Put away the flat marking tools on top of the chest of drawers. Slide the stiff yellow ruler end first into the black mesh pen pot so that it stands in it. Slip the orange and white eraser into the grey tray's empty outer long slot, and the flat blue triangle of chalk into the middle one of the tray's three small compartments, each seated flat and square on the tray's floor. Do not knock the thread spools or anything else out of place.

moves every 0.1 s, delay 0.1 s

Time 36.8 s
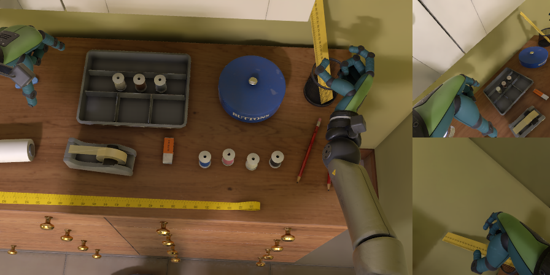C569 R571716373454495589589498546036t515512612i515582614m506544574r490540566l479539560e569683245 L431689347512599497467501406072t515512623i515394624m506457574r490460566l479461560e333656311

R514488454t500494508i500506509 L507509492497510488500
R513493451t498490510i501510510e520486455 L509509494497510488500
R512501453t500494506i501506504 L511509497498510489500
R511512460t501496502i500503501 L513508499498510489500
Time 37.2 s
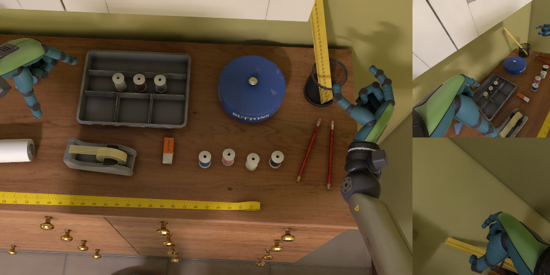C569 R577712354455496589589497545049t515504622i515591625m506544574r490540566l479539560e579677227 L435693343528595490453504412072t515512623i515394624m506457574r490460566l479461560e333684310

R508517472 L514507501497509489500
R504514485 L514507502497510488500
R501507494t499499500 L514506503497509489500
R500503499 L513504504498507491500
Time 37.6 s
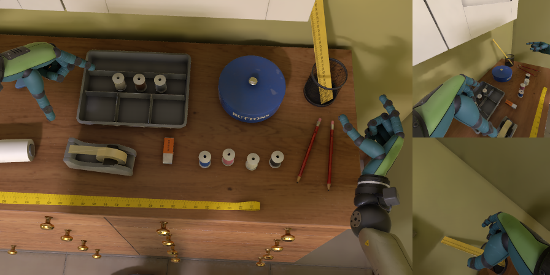C569 R581717341454496589589497545054t516500624i515595626m506544574r490540566l479539560e582678217 L442696342542589481442510419072t515512623i515394624m506457574r490460566l479461560e336697307

L511503504499505494500
L506502502
L503501500499501499500
hold
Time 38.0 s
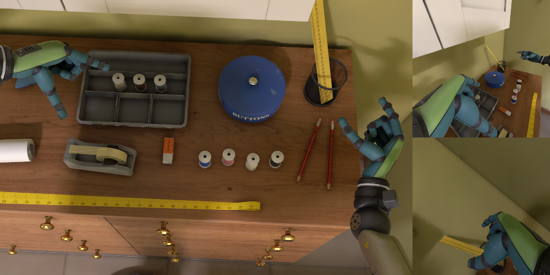C569 R581718341454495589589497546055t515499625i515595626m506544574r490540566l479539560e582679216 L446698344548584476437514424072t515512623i515394624m506457574r490460566l479461560e338700307

hold
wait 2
L500502500
L501506501498499501500
L503511501496498502500e503504502
